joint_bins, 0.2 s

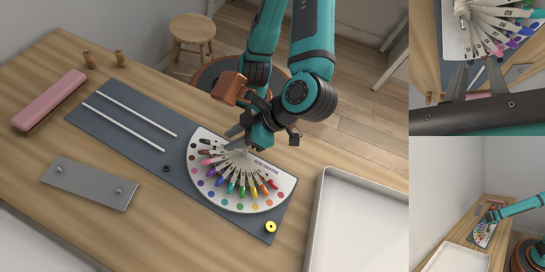R joints -7 -4 119 -37 70 105, 595 -62 100, 6 -57 -82, 99 12 0, 29. Camera 959 -97 653, -55 -5 -84, -20 98 7

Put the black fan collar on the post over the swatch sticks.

137 123 133 124 106 98 68
